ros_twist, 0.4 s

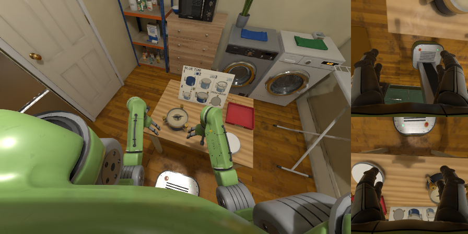R 379 -68 958, 0 1 -100, 0 100 1, 126, tips 18 -74 147, 18 74 147, -18 74 147, -18 -74 147. L 359 274 937, 0 1 -100, 0 -100 -1, 126, tips 18 74 147, 18 -74 147, -18 -74 147, -18 74 147. Base. Camera 88 6 1632, 50 14 -86, 26 -97 -1

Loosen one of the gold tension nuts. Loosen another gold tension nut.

right_twist: {linear: {x: 0.009, y: 0.012, z: -0.003}, angular: {x: -0.01, y: 0.01, z: 0.00}}
right_gripper: {position: 0.126}
right_thumb: {thumb_x: 0.000, thumb_y: 0.000, thumb_z: 0.000}
right_index: {index_x: 0.000, index_y: 0.000, index_z: 0.000}
right_middle: {middle_x: 0.000, middle_y: 0.000, middle_z: 0.000}
right_ring: {ring_x: 0.000, ring_y: 0.000, ring_z: 0.000}
left_twist: {linear: {x: 0.008, y: 0.012, z: -0.007}, angular: {x: -0.01, y: 0.00, z: 0.00}}
left_gripper: {position: 0.126}
left_thumb: {thumb_x: 0.000, thumb_y: 0.000, thumb_z: 0.000}
left_index: {index_x: 0.000, index_y: 0.000, index_z: 0.000}
left_middle: {middle_x: 0.000, middle_y: 0.000, middle_z: 0.000}
left_ring: {ring_x: 0.000, ring_y: 0.000, ring_z: 0.000}
cmd_vel: {linear: {x: 0.148, y: 0.189}, angular: {z: -0.115}}
